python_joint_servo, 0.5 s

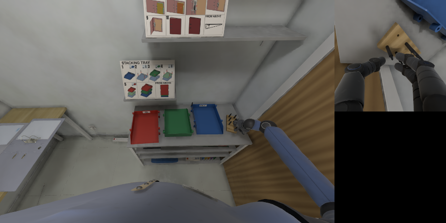R joints 10 49 -19 95 -46 -54 45, 758 -563 87, 46 -21 -86, 81 50 31, 24, tips 0 -24 176, 15 22 178, -15 23 178. Torso joints 930. Base. Camera 130 2 980, 62 10 -78, 15 -99 -1
arm.servo_j([0.168, 0.857, -0.331, 1.655, -0.795, -0.940, 0.780])
arm.gripper.move(0.024)
arm.move_thumb(0.000, -0.024, 0.176)
arm.move_index(0.015, 0.022, 0.178)
arm.move_middle(-0.015, 0.023, 0.178)
torso.move(0.930)
base.move(0.000, 0.000, 0.000)

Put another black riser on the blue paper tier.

arm.servo_j([0.169, 0.849, -0.362, 1.617, -0.720, -0.921, 0.725])
arm.move_index(0.015, 0.023, 0.178)
arm.move_middle(-0.015, 0.022, 0.177)
